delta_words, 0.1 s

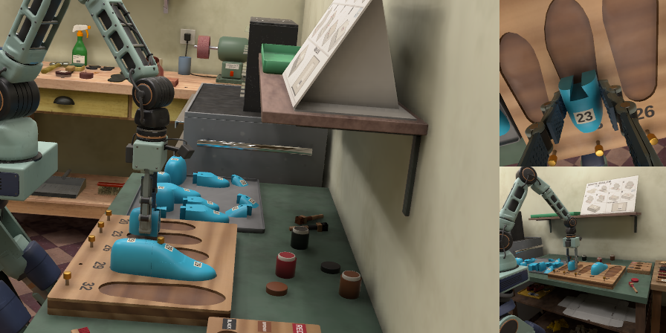R -186 498 1342, -1 100 0, -1 0 -100, 46. Base. Camera 573, 2 26 97, 100 -8 0

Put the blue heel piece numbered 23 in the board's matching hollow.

R right 1 down 3 close 10 B500500500
